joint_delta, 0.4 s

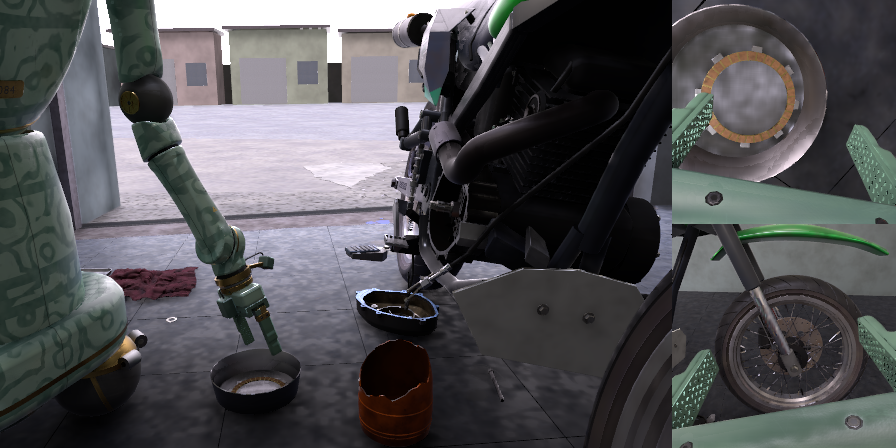R joints -12 29 30 126 116 -24 102, 525 -389 657, 96 27 -7, 28 -92 26, 110. L joints 24 4 -1 37 -2 -14 -114, 379 291 118, 31 7 -95, 78 -59 21, 105. Torso joints 19. Camera 805 -558 588, -29 92 -24, 95 30 -1

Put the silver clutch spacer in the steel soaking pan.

R500500499500499500500500 L373441585779384427464452
